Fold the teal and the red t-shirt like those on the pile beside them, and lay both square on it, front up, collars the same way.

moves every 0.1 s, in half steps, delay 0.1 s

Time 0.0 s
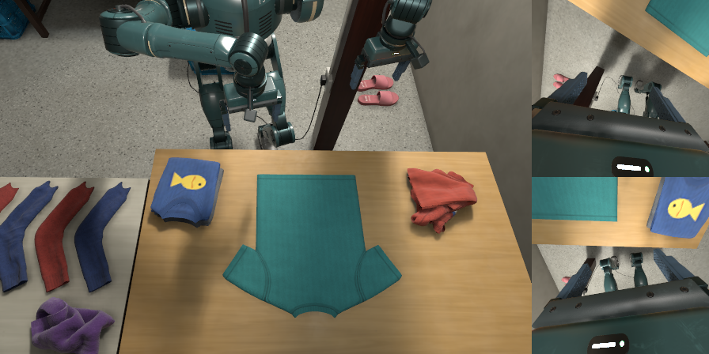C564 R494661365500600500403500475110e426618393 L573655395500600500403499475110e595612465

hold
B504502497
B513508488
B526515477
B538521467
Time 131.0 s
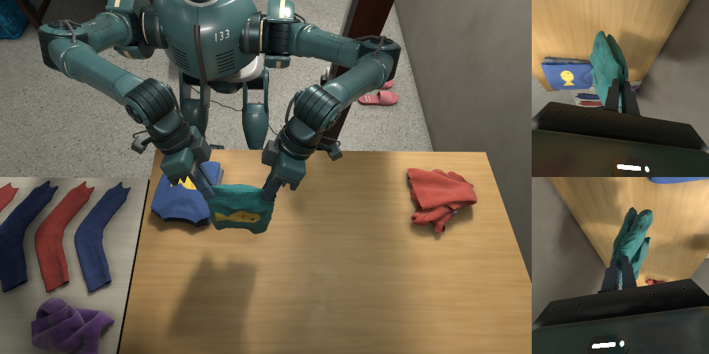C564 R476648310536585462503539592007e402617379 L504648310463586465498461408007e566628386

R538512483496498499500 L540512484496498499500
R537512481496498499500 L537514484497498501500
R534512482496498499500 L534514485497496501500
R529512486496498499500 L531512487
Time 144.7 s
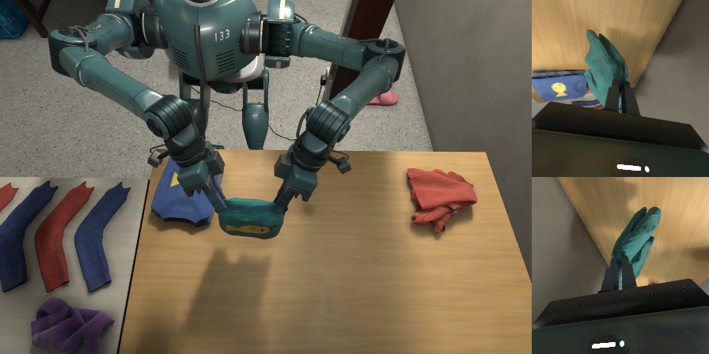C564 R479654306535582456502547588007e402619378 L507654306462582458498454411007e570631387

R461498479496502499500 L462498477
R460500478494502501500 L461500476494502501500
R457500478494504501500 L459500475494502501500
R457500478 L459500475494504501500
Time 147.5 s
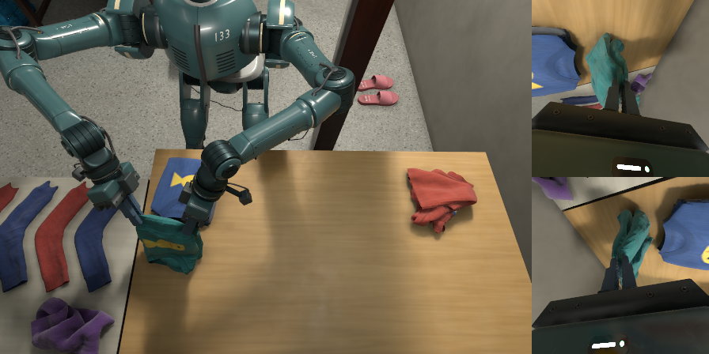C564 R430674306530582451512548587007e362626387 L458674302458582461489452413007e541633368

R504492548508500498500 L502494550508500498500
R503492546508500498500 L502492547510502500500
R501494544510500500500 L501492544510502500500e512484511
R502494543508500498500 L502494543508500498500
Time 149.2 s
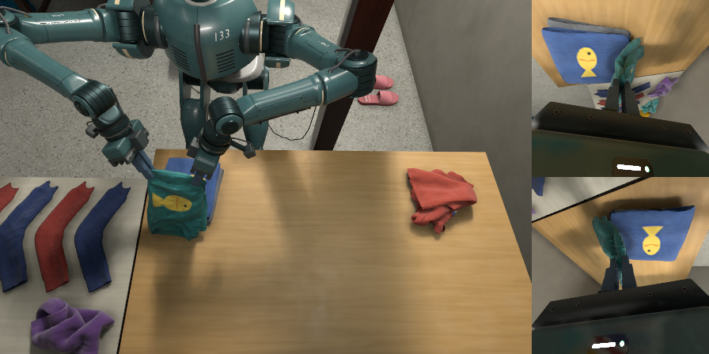C564 R432675335532588464513534593007e353622397 L460675331459587473488466407007e551628375

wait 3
R501504513 L501504513
R502508526 L502510523500502500500
R502512533 L501512530
R502514533 L501514534
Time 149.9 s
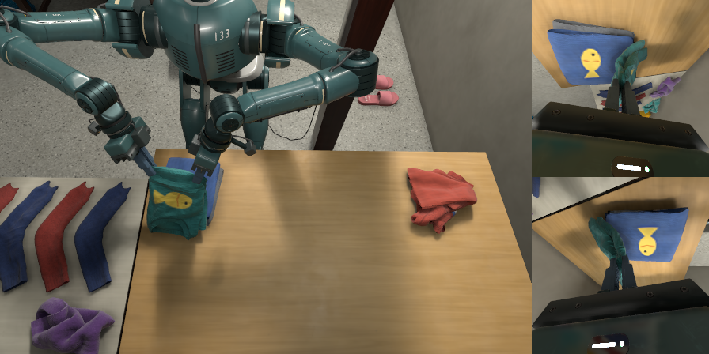C564 R432676338532588464513534593007e352622398 L460676334459587473488466407007e552628375

R503520536501498498500 L501518537
R503522538 L504522537
R506526538e493498510 L504526537e509496508
R506528538 L504530537
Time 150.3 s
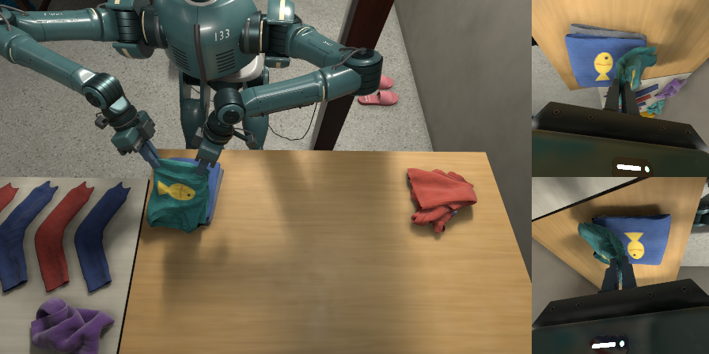C564 R433681346533587464512534593007e349623400 L461681342459587474488466407007e555628377

R504532537 L505532535
R504536534 L504536534
R504538529 L503536531
R504536527500500500500 L504536527498502499500
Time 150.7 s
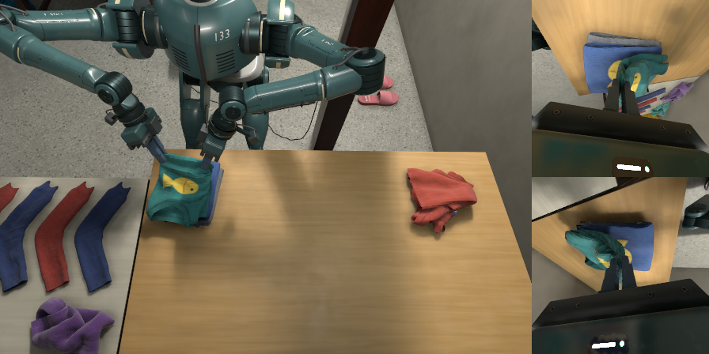C564 R434688353533587464512534593007e349623401 L462688349459587474488466407007e557629378

R503534524497500501500 L504534522
R503532521496500499500 L503532521497500501500
R502528518497500501500 L502530518496500502500
R503524514497500501500e504502493 L503526514497500501500
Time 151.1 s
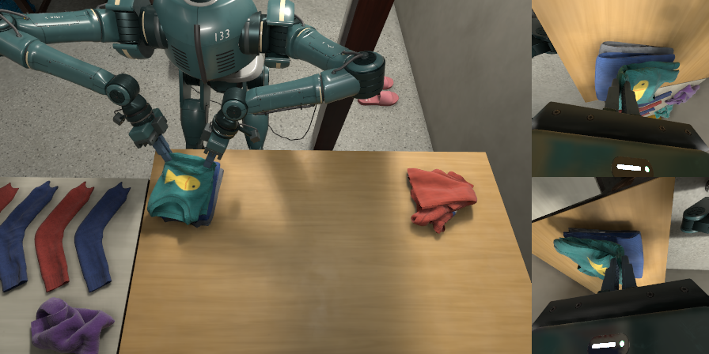C564 R435695358533586462512536592007e348625400 L462695354459587472487464408007e558631377

R502516508 L503514507498500499500
hold
hold
hold
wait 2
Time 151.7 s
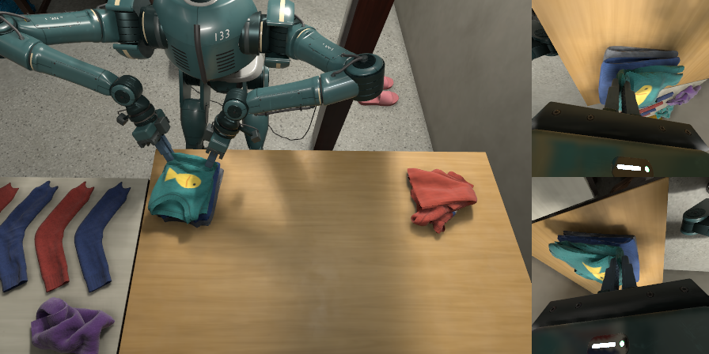C564 R435698359532586461512537592007e349626399 L463698356459586471487463408007e558632377

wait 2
R502502504 L502502504
R505504511500500500506 L505504511500500500503
R505502511 L505504511
R503500509500500500509 L502502511500500500511
R502500508 L502500508
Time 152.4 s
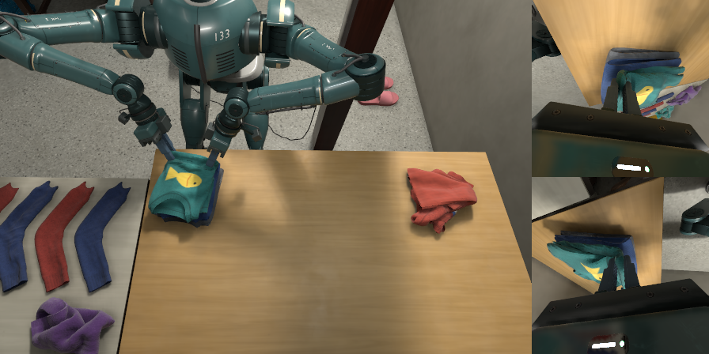C564 R435698361532586461512537592013e349626399 L463698357459586471487463408010e559633377

R502500508500500500509 L502500508500500500510
R502498508 L500500507
R500498507500500500510 L500498507500500500510
R500500507 L500498507e501490503
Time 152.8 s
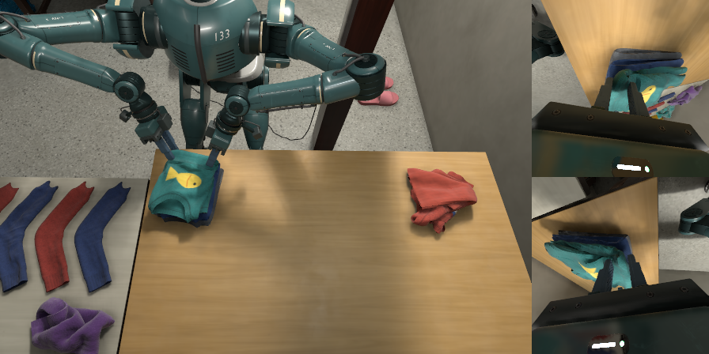C564 R436698363532586461512537592027e349625399 L464698359459586471487463408028e559633378

R500500507500500500510 L500498507500500500509
R500498507 L500498507
R501496506 L501496506
R498490506 L504490505
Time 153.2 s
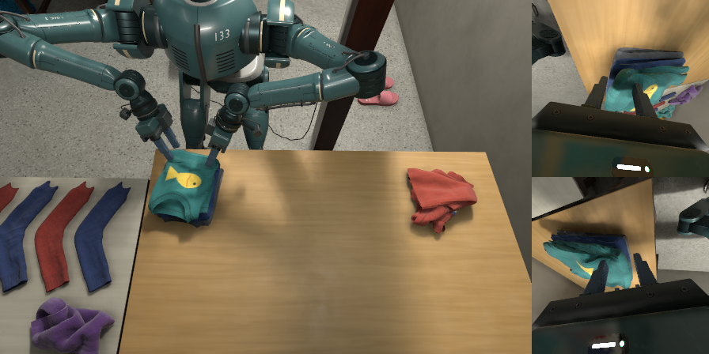C564 R436698364532586461512538592045e349625399 L464698360459586471487463408045e559631378

R496482507500500500503 L506480506500500500503
R492470504 L507468507
R489460505 L508460506
R489458505e490482529 L509460504
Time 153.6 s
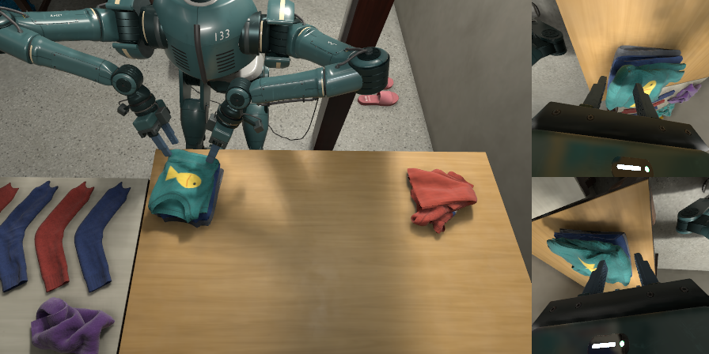C564 R435694365532586461512538592048e347624402 L465694362459586471487463408048e561630380

R489462502502498501500 L513464502
R490468500506488506500 L516468501505504496500
R490474500509476511500 L516474501510510490503
R489476502510468514500 L519478501511514488500
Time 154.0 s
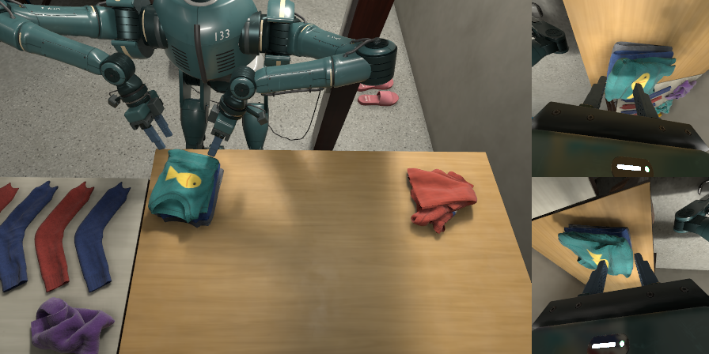C564 R433686366532587463508536593048e345621407 L468686362460587472486464408048e564627384

R489476502510466514500 L522480500512514489500
R490476500510466514500 L524480500512512489500
R491478499512468515500 L524480500512512486500
R489480498512468515500 L527480496512514486500
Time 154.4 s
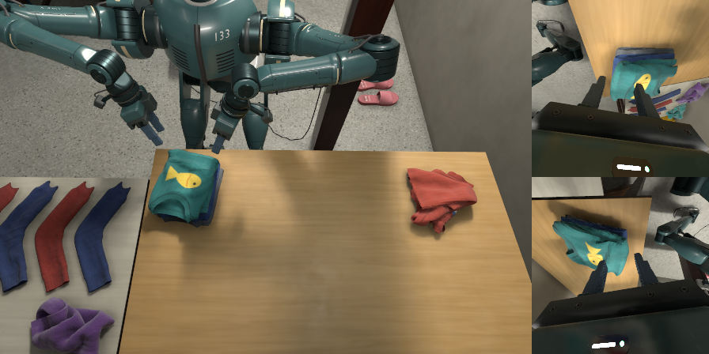C564 R430680367530593478482528594048e345622407 L472681363465592484474474407051e565627385

R488480497511468512500e515492488 L529482496512514489500
R488480497511466512500 L533484494512512489500
R489480495510466514500 L533486494511512488500e501494503
R488482492510468514500 L536486490511514488500e501494503
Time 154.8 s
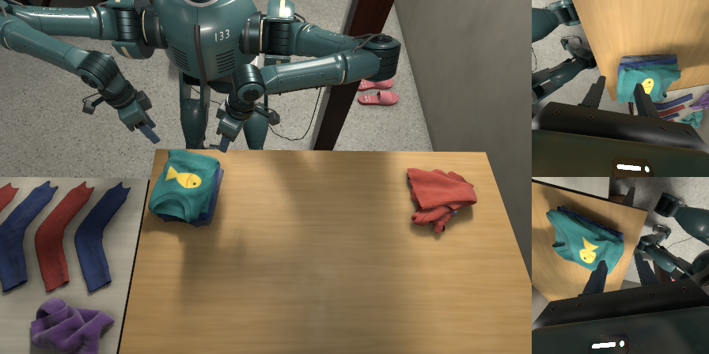C564 R428675366523597495454516587048e349620403 L479677361474596496462486409051e566626386

R487486491512468515500 L538488490511514488500e499498502
R487486491512468515500 L541492489512512486500
R488486489511470512500 L539492488511510488500
R491492492506482506500 L524496492507508493500
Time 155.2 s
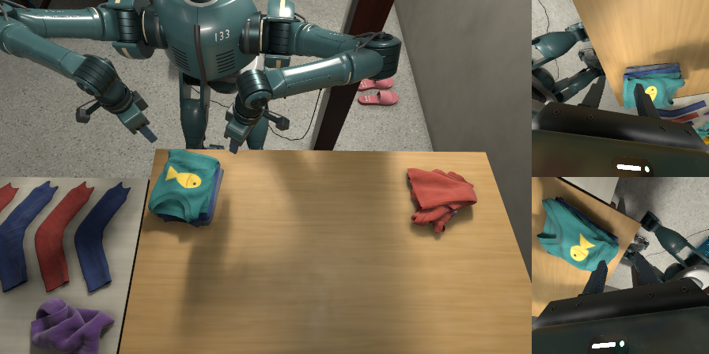C564 R425672365514599506436504576048e353619399 L487674359482598505453496412051e566626386

hold
R499500502499498502500
hold
R500500500500500500500
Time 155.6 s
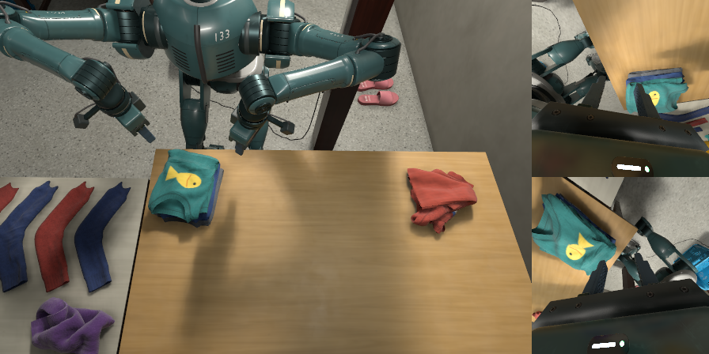C564 R424671364510599510429500571048e355619397 L490674359485598509450500414051e566627386

B500503501
B500508502
R503500499 B500514503
B500519503
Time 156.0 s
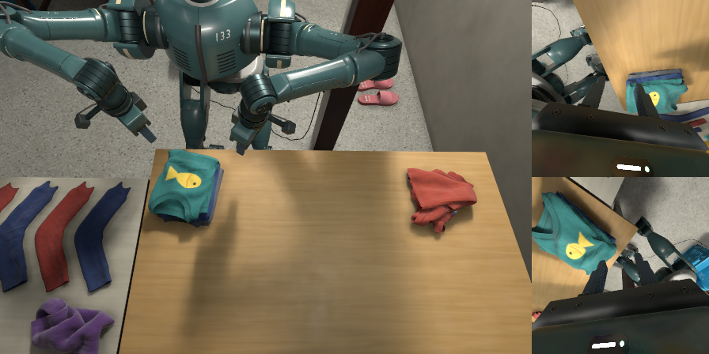C564 R425671364510599510429500570048e356619397 L491674359485598509450500413051e567626386

B499524504
B499528506
B499531507
B499533507
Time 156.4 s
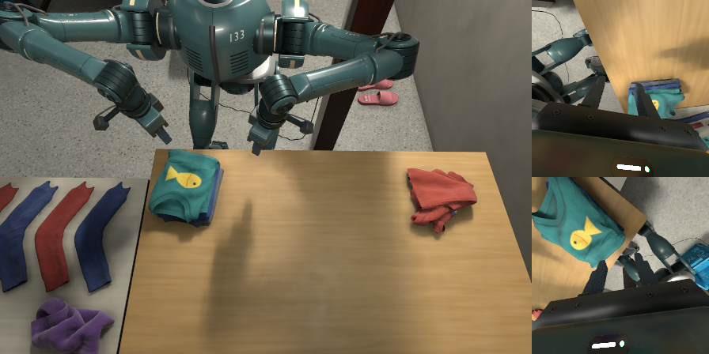C564 R439671363510599510428500569048e371619395 L504674359485598508451500413051e582626388

B499535507
B499536507
B500537507
B500535507
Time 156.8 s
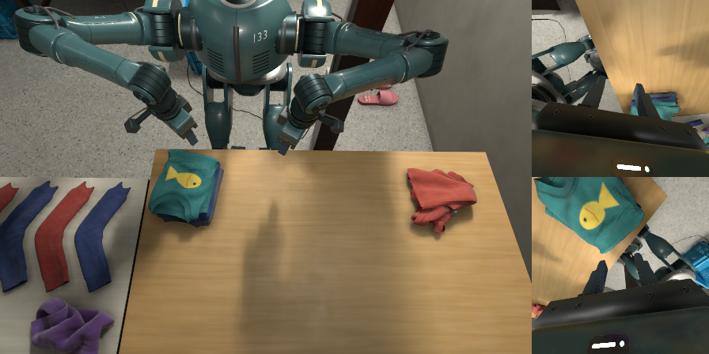C564 R456671362509599510426500568048e388619392 L522674359485598508453500412051e598626389

B499534507
B499531507
B499527506
B500523505
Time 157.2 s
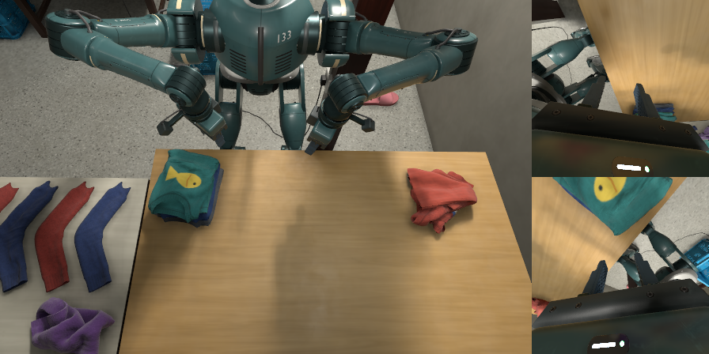C564 R472671361509599510425500566048e402619390 L538674360484598508455500411051e613626392

B500519504
B500514503
B499508501
hold
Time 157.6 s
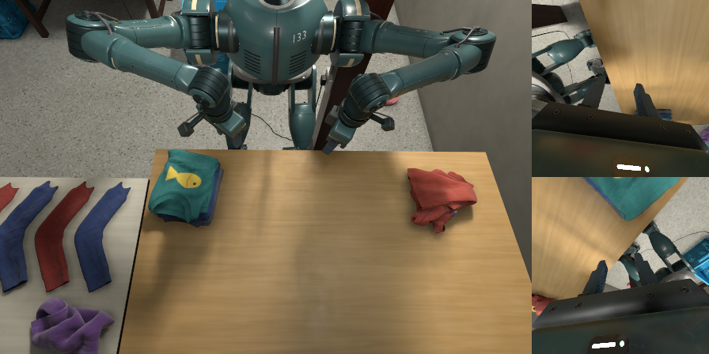C564 R480671360509599510424500565048e409619389 L546674360484598508456500410051e620626393

hold
hold
hold
hold
